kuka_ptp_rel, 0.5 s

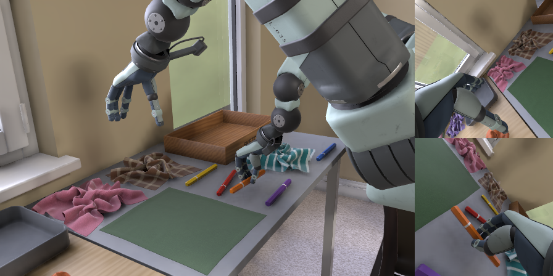R joints 117 27 39 123 44 35 -4, 472 -160 782, 1 -1 -100, 100 -1 1, 10, tips 13 25 105, 18 48 106, 3 48 105, -11 47 102. L joints 152 25 42 110 48 -10 -11, 524 158 1025, 0 0 -100, -100 0 0, 81, tips 13 10 103, 18 -89 104, 3 -89 105, -11 -90 102. Torso joints 646. Base. Camera 13 657 1223, 55 -77 -33, -82 -57 -4

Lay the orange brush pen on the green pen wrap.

R: PTP_REL {A1 -1.20, A2 -17.03, A3 7.96, A4 -5.63, A5 9.15, A6 -5.86, A7 15.86}
R: GRIP(0.0)
R: SET_index({index_x 0.0, index_y -1.6, index_z -0.8})
L: PTP_REL {A1 0.04, A2 -0.03, A3 0.04, A4 0.05, A5 0.03, A6 0.00, A7 0.07}
